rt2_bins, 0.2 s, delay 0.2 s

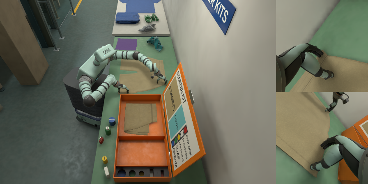R 496 -113 14, 0 0 -100, 93 38 0, 62, tips 13 2 105, 18 77 105, 3 77 105. L 799 133 17, -1 0 -100, -97 -24 1, 62, tips 13 -2 104, 18 -77 105, 3 -77 105. Base. Camera 1034 -1090 1238, -25 62 -74, 93 37 0

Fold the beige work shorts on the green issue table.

0 129 128 128 128 128 128 57 128 128 128 128 128 128 128 128 128 128 128 126 128 128 128 59 128 128 128 128 128 128 128 128 128 128 128 128
